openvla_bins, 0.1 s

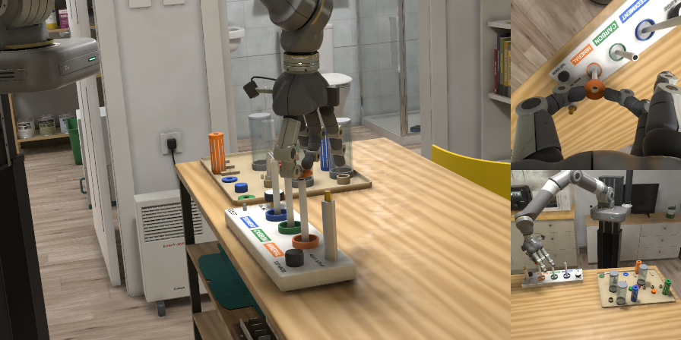R 80 2 1453, 2 95 30, 44 -28 85, 27, tips 0 -28 158, 30 110 169, 0 22 160, -30 100 174. Base. Camera 534, -7 -97 -25

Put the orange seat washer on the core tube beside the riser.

129 133 129 128 127 128 21 128 128 128 128 128 128 128 128 128 128 128 128 128 128 128
